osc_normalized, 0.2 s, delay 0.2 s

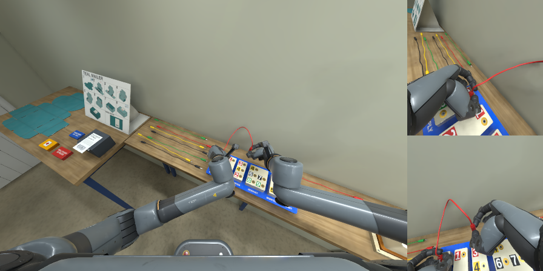R 484 -209 125, 47 54 -69, 64 -75 -15, 0, tips 17 35 108, 25 55 109, 6 45 63, -14 43 56. L 518 -105 60, 40 -58 -71, -70 -70 17, 1, tips 17 -33 107, 25 -58 108, 6 -43 71, -13 -40 62. Base. Head 0 48. Camera 130 -1 624, 67 0 -74, 0 -100 0

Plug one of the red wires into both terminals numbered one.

[0.000, 0.000, 0.000, 0.000, 0.000, 0.000, 1.00, 0.000, 0.000, 0.000, 0.000, 0.000, 0.000, 0.000, 0.000, 0.000, 0.000, 0.000, 0.000, 0.000, 0.000, 0.000, 0.000, 0.000, 0.000, 0.82, 0.000, -0.006, 0.002, 0.000, 0.000, 0.000, 0.000, -0.006, 0.003, 0.000, 0.000, 0.000, 0.000, 0.000, 0.000, 0.000, 0.000]
